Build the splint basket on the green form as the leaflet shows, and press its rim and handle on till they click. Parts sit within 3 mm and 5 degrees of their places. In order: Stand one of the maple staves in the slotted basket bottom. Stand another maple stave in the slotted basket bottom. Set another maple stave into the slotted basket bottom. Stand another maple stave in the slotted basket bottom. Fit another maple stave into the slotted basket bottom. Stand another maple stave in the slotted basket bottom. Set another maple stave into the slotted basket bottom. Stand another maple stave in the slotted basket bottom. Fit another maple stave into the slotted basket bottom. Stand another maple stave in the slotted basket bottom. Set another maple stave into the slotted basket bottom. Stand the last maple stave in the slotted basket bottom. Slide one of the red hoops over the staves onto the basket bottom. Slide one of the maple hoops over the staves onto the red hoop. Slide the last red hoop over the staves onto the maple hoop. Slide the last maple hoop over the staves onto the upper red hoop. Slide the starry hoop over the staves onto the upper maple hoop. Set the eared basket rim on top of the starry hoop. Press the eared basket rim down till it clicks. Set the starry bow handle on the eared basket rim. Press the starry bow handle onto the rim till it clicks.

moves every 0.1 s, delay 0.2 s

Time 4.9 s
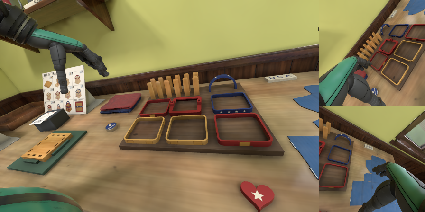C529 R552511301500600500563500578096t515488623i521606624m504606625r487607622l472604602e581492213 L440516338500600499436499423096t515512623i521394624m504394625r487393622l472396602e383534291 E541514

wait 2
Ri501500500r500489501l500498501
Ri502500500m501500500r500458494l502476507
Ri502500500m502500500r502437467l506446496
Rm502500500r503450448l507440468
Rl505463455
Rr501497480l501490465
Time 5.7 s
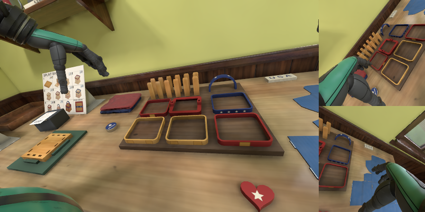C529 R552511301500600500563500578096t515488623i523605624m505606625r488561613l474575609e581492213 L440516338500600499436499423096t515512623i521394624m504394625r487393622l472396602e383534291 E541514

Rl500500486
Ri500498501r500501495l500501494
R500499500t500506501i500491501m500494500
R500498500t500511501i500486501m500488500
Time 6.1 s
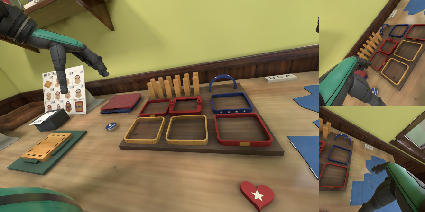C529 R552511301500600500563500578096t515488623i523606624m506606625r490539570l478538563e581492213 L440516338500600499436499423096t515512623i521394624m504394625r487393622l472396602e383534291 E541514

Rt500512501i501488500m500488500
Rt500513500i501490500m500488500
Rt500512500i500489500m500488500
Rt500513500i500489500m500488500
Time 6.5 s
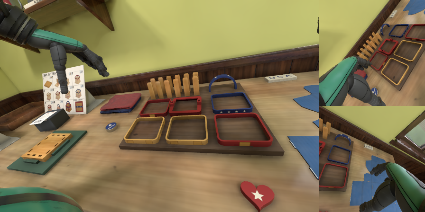C529 R552510301500600500563500578081t515498624i523592626m506596625r490540566l479539560e581492213 L440516338500600499436499423096t515512623i521394624m504394625r487393622l472396602e383534291 E541514

Rt500513500i500489500m500488500
Rt500511500i500488500m500488500
Rt500510500i500487500m500488500
Rt500509500i500494500m500488500
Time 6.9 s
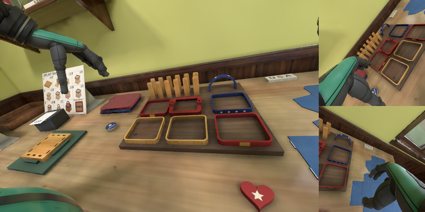C529 R552510301500600500563500578051t515514624i524578626m506581625r490540566l479539560e581492213 L440516338500600499436499423096t515512623i521394624m504394625r487393622l472396602e383534291 E541514

Rt500509500i500494500m500495500
R500497499t500503500m500495500 L499497499
R499492498t500504500e499496500 L499492498e501497503
R498486498t500504499i500497499m500496499e498490499 L499487498e501491503
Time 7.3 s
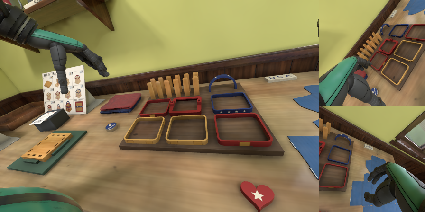C529 R552510301500600500563500578026t515525624i524567626m506567625r490540566l479539560e581492213 L440516338500600499436499423096t515512623i521394624m504394625r487393622l472396602e383534291 E541514

R498480498501500499500t501513497i499494498m500493498r500500497l500500498e497483498 L499481498501500499500e499484500
R498477498t500501500i500501500m500501500r499500500l501500500e496479497 L498477498e498479498
R499473498r500500501e494476496 L499473498e498474499
R500473499m500504501l500500501e493476497 L500473499e500473500
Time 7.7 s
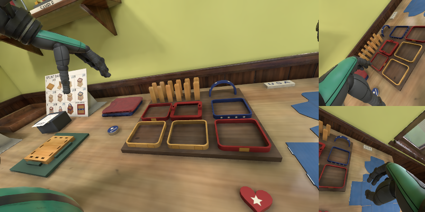C528 R554511302500600500563500578015t515532623i524562625m506562625r490540565l478539559e581494215 L442517340500600499436500423096t515512623i521394624m504394625r487393622l472396602e386536295 E541514

R501475500i500501500e493477497 L500474500e499474500
R501479501t500499500e495479497 L500478501e497476497
R500479500e495478496 L500479501e496476496
R499477500e494476496 L500477500501500500500e496475496
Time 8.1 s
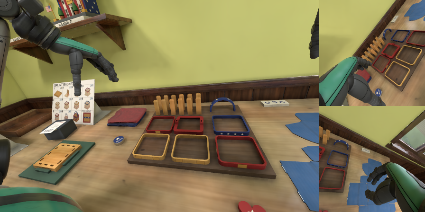C525 R559513306501600501564499577019t515530624i524564625m506565625r490540566l479539560e582497218 L447519345501600500435500424096t515512623i521394624m504394625r487393622l472396602e390538301 E541514

R500477499e494476496 L500477499e496474496
R500478500e495477496 L500477499e496474496
R501478500e494477496 L501478500e497474496
R501480501e495479497 L501479501e497476497
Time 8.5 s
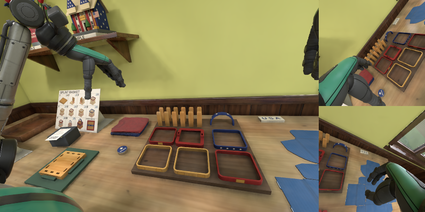C523 R563516311501600500564499577020t515530624i524564625m506565625r490540566l478539560e584500221 L452522351501600500435501424096t515512623i521394624m504394625r487393622l472396602e393540305 E541514

R500481500e495480497 L500480501e497476497
R500481500e495480497 L500480500e497477497
R500482500e496481498 L500483500e498479497
R501480500e495480498 L500480500500500500500e498477497
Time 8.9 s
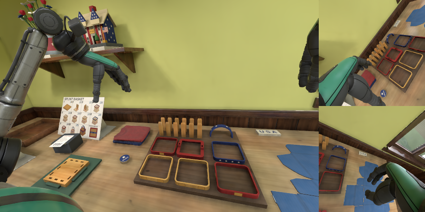C521 R567518315501600500564499576020t515530624i524564625m506565625r490540566l478539560e585502223 L456524355500600500434501424096t515512623i521394624m504394625r487393622l472396602e396541308 E541514

R501480500e495480498 L500480500e498477497
R501483500e496483499 L501483500e498479498
R500484501e496483499 L501482501e498480498
R500483501e496482499 L501482501e498479498
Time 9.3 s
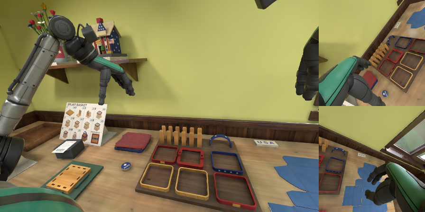C519 R570520318501600500565499576020t515530624i524564625m506565625r490540566l478539560e586503225 L459526359500600500434500425096t515512623i521394624m504394625r487393622l472396602e398541310 E541514

R501482500e496482499 L500482500e498479498
R501482500500500500500e496482499 L500482500e499480498
R500486500e497484500 L500485500e499482498
R500490501e499486499 L501489501500500500500e498485498
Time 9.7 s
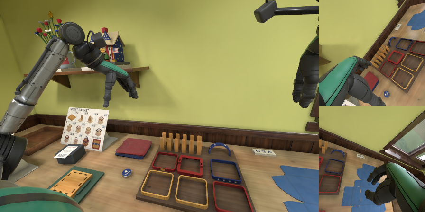C518 R573522321501600500565499576020t515530624i524564625m506565625r490540566l478539560e586505227 L462528362500600500434500425096t515512623i521394624m504394625r487393622l472396602e399541312 E541514

R501495501500500501500e500491501 L501495501499500501500
Re501498501
hold
hold
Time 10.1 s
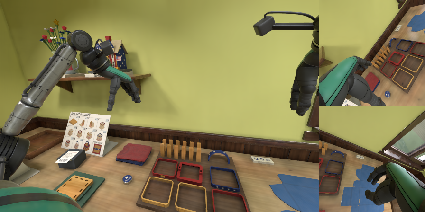C517 R575525323500600500565500576020t515530624i524564625m506565625r490540566l478539560e587507229 L464531364500600499434499425096t515512623i521394624m504394625r487393622l472396602e401543313 E541514

hold
hold
B501501504
B503503513
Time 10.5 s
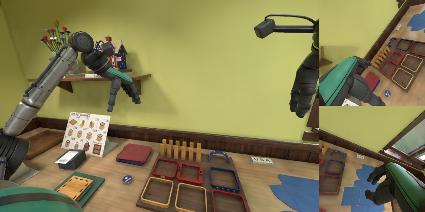C517 R575526323500600500565500576020t515530624i524564625m506565625r490540566l478539560e587508229 L464531364499600499434499425096t515512623i521394624m504394625r487393622l472396602e400543313 E541514

B505506526
B507509539
B510512551
B512515561
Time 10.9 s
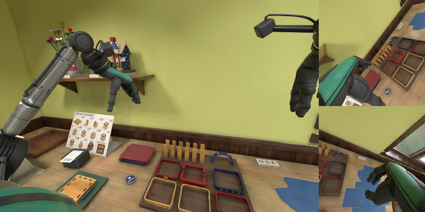C517 R575526323499600500565500576020t515530624i524564625m506565625r490540566l478539560e587508229 L464531364499600499434499425096t515512623i521394624m504394625r487393622l472396602e400543314 E541514

B513517569
B513518575
B514519578
B514519579
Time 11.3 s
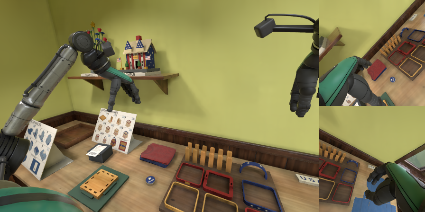C517 R575526323499600500565500576020t515530624i524564625m506565625r490540566l478539560e587508229 L464531364499600499434499425096t515512623i521394624m504394625r487393622l472396602e400543313 E541514

B514518577
B513517573
B513516566
B511514558
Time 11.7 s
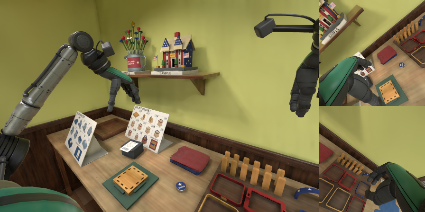C517 R575526323500600500565500576020t515530624i524564625m506565625r490540566l478539560e587508229 L464531364499600499434499425096t515512623i521394624m504394625r487393622l472396602e400543313 E541514

B509511547
R500499498500500500500 B506508535
B504505522
hold
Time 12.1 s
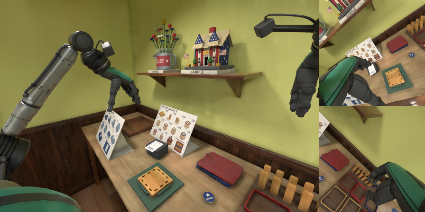C517 R575526323500600500565500576020t515530624i524564625m506565625r490540566l478539560e588507228 L464531364500600499434499425096t515512623i521394624m504394625r487393622l472396602e401543313 E541514

R502499498 B501500502
B501500501
B501501504
B501502505
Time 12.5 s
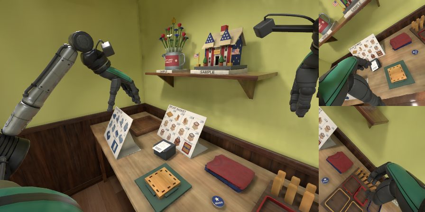C517 R575525323500600500565500576020t515530624i524564625m506565625r490540566l478539560e588507229 L464531364500600499434499425096t515512623i521394624m504394625r487393622l472396602e401543313 E541514

B501502507
B502502509
B502502510
B502502511
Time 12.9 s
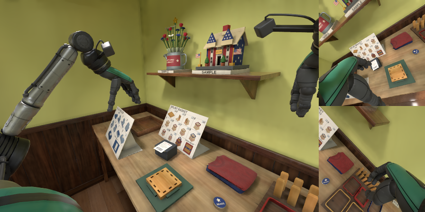C517 R575526323500600500565500576020t515530624i524564625m506565625r490540566l478539560e587508229 L464531364499600499434499425096t515512623i521394624m504394625r487393622l472396602e400543313 E541514

B502503512
B503503514
B503503515
B503503516
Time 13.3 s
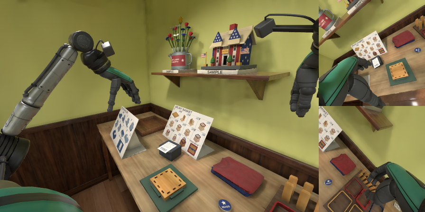C517 R575526323500600500565500576020t515530624i524564625m506565625r490540566l478539560e587508229 L464531364499600499434499425096t515512623i521394624m504394625r487393622l472396602e400543313 E541514

B503504516
B504504517
B504504517
B504504518
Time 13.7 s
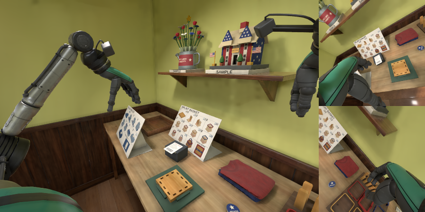C517 R575526323500600500565500576020t515530624i524564625m506565625r490540566l478539560e587508229 L464531364499600499434499425096t515512623i521394624m504394625r487393622l472396602e400543313 E541514

B503505518
B503505519
B503504518
B504504518
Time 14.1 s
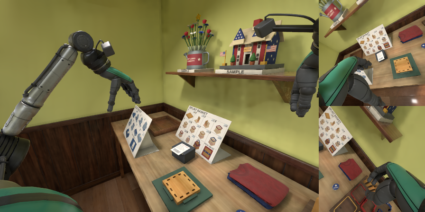C517 R575526323500600500565500576020t515530624i524564625m506565625r490540566l478539560e587507229 L464531364499600499434499425096t515512623i521394624m504394625r487393622l472396602e400543313 E541514

B504504518
B504504518
B503504517
B503504516
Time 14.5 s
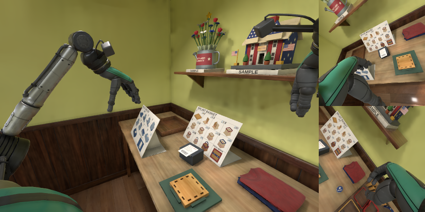C517 R575525323500600500565500576020t515530624i524564625m506565625r490540566l478539560e587508229 L464531364499600499434499425096t515512623i521394624m504394625r487393622l472396602e400543313 E541514

B503503515
B503503514
B502503513
B502503512
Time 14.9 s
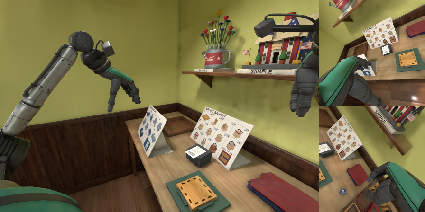C517 R575525323500600500565500576020t515530624i524564625m506565625r490540566l478539560e588508229 L464531364499600499434499425096t515512623i521394624m504394625r487393622l472396602e401543313 E541514

B502502511
B502502510
B502502508
B502502506
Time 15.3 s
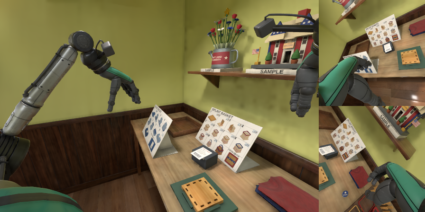C517 R575525323500600500565500576020t515530624i524564625m506565625r490540566l478539560e587508229 L464531364499600499434499425096t515512623i521394624m504394625r487393622l472396602e401543313 E541514

B501501505
L500500500 B500501504
hold
hold
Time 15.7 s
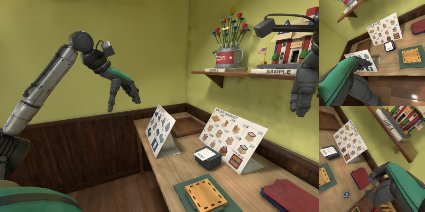C517 R575526323500600500565500576020t515530624i524564625m506565625r490540566l478539560e587507229 L464531364499600499434499425096t515512623i521394624m504394625r487393622l472396602e400543313 E541514

hold
hold
hold
hold
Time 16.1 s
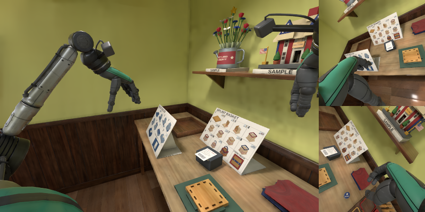C517 R575525323500600500565500576020t515530624i524564625m506565625r490540566l478539560e588508229 L464531364499600499434499425096t515512623i521394624m504394625r487393622l472396602e401543313 E541514

hold
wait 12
E498501
E486510
E461526
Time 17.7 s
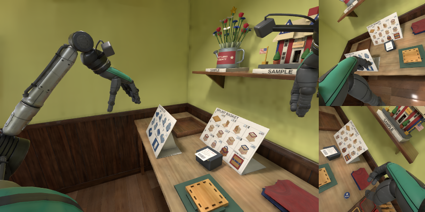C517 R575525323500600500565500576020t515530624i524564625m506565625r490540566l478539560e587508229 L464531364499600499434499425096t515512623i521394624m504394625r487393622l472396602e400543313 E541514

E429548
E396570
E369588
E350601
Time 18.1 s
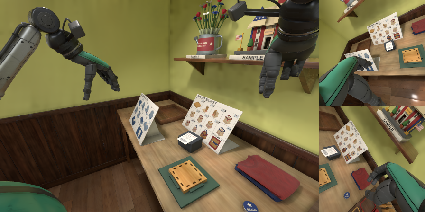C524 R557523336500600500551500586020t515530624i524564625m506565625r490540566l478539560e586505245 L440528357500600499448499414096t515512623i521394624m504394625r487393622l472396602e387540296 E531521

E340608
E340608
E351601
E371587
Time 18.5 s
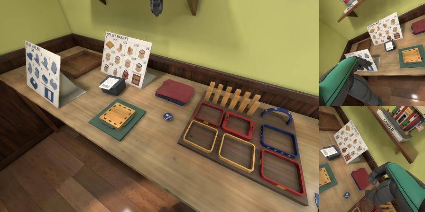C548 R482514355500600500491500600020t515530624i524564625m506565625r490540566l478539560e558496298 L375519305500600499507499400096t515512623i521394624m504394625r487393622l472396602e367531224 E495545

E399568
E433545
hold
hold
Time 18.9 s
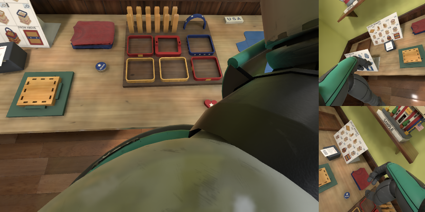C568 R420508337500600500442500581020t515530624i524564625m506565625r490540566l478539560e514490327 L354514239501600499557499418096t515512623i521394624m504394625r487393622l472396602e388525166 E465566

hold
hold
hold
hold
L500500500500501500500
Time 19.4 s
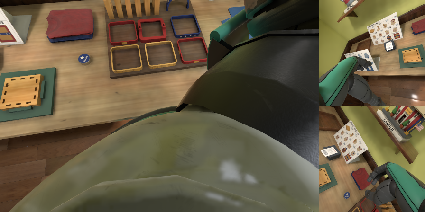C571 R412507332500600500435500576020t515530624i524564625m506565625r490540566l478539560e507489329 L354513228501600499564499423096t515512623i521394624m504394625r487393622l472396602e394525158 E460569

L500500500500504500500
L500500500500508500500
L501499500500513500500
L501499500500517500500
L500499500500519500500
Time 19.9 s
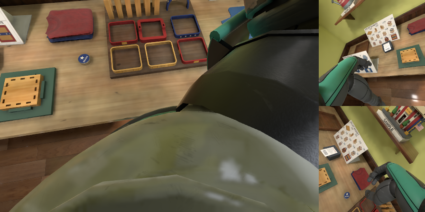C571 R412507332500600500435500576020t515530624i524564625m506565625r490540566l478539560e507489329 L354513228501600499557499418096t515512623i521394624m504394625r487393622l472396602e394525158 E460569

L500500500500520500500
L500500500500520500500
L500500500500519500500
L500499500500519500500
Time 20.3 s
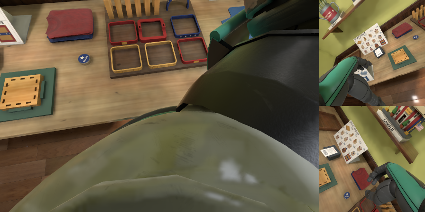C571 R412507332500600500435500576020t515530624i524564625m506565625r490540566l478539560e507489329 L354513228501600499532499405096t515512623i521394624m504394625r487393622l472396602e393524158 E460569

L500500500500519500500
L501500500500519500500
L501500500500518500500
L500500500500515500500
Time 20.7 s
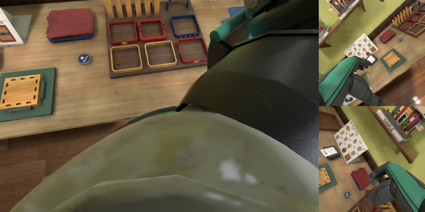C571 R412507332500600500435500576020t515530624i524564625m506565625r490540566l478539560e507489329 L354513228500600499505499400096t515512623i521394624m504394625r487393622l472396602e393521159 E460569

L500500500500512500500
hold
L500499500
L500499500500500500500
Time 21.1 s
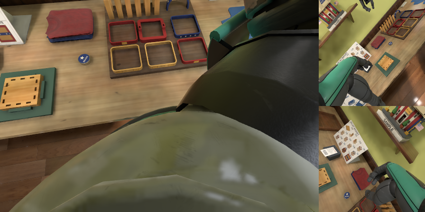C571 R412507332500600500435500576020t515530624i524564625m506565625r490540566l478539560e507489329 L354513228500600499484499401096t515512623i521394624m504394625r487393622l472396602e392517161 E460569

hold
hold
B495504506
B488511516
L501500497500500500500 B483516523
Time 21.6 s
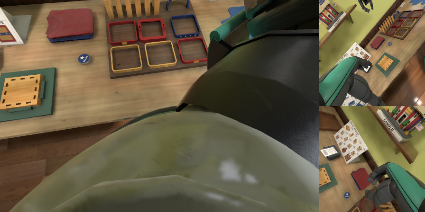C571 R412507332500600500435500576020t515530624i524564625m506565625r490540566l478539560e507489329 L354513228500600499484499401096t515512623i521394624m504394625r487393622l472396602e392517161 E460569

B484515521
B490509513
B497504509
B502501517
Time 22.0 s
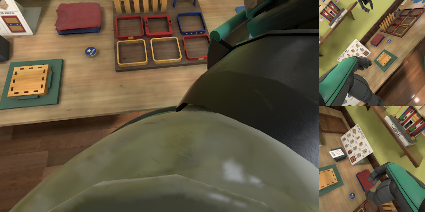C571 R412507332500600500435500576020t515530624i524564625m506565625r490540566l478539560e507490330 L354513229500600499484499401096t515512623i521394624m504394625r487393622l472396602e392517162 E460569

B505502532
B506504548
B506507560
B506508569
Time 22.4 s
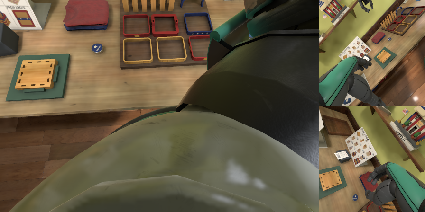C572 R412508332500600499435501576020t515530624i524564625m506565625r490540566l478539560e506489328 L354512229500600498484498401096t515512623i521394624m504394625r487393622l472396602e391517159 E460569

B507509573
L501499501 B507508573
B507507569
B506506561
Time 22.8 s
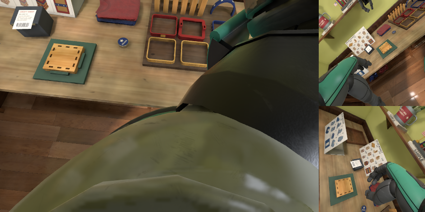C571 R412507332500600500435500576020t515530624i524564625m506565625r490540566l478539560e507490330 L354513229500600499484499401096t515512623i521394624m504394625r487393622l472396602e393517162 E460569

B505505550
B504504536
B502502520
hold
